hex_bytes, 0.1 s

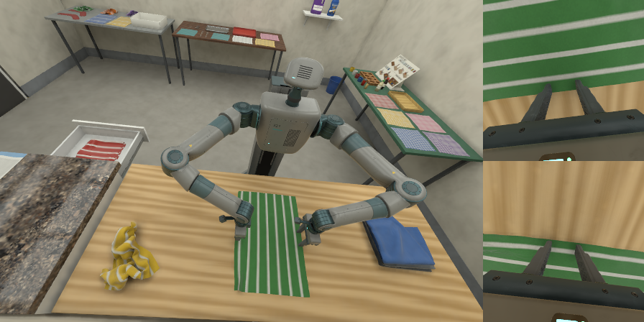R 83 937 290, 1 100 0, 5 0 100, 55. L 409 937 272, 0 100 0, 6 0 100, 56. Base. Camera 1752, 8 77 63, 99 -11 0

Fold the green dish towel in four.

800800800800800800925800800800800800800908800800800
